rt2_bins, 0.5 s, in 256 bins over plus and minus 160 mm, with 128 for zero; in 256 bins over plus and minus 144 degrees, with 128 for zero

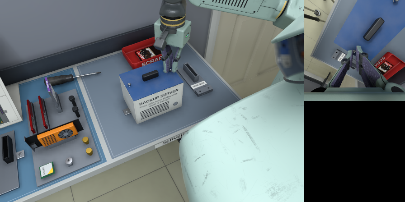R 579 -14 132, 0 0 -100, 81 59 0, 8. Camera 104 249 611, 60 -24 -77, -42 -91 -4

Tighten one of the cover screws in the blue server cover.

0 124 127 127 128 128 87 255
